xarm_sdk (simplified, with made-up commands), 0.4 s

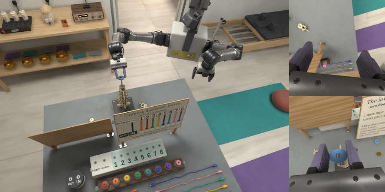R 675 -412 403, 77 38 -52, 44 -90 0, 37. L 560 80 393, 0 0 -100, 0 100 0, 94. Base. Camera 1340 -191 1258, -54 -5 -84, -18 98 5
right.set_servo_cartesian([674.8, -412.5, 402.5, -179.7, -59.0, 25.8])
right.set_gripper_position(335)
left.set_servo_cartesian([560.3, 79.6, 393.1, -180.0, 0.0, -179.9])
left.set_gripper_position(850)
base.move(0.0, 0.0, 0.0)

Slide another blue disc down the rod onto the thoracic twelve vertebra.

right.set_servo_cartesian([674.8, -412.4, 388.5, -179.8, -59.1, 26.3])
right.set_gripper_position(241)
left.set_servo_cartesian([560.2, 79.7, 393.0, -180.0, 0.0, -179.9])
base.move(0.2, 0.1, 0.0)
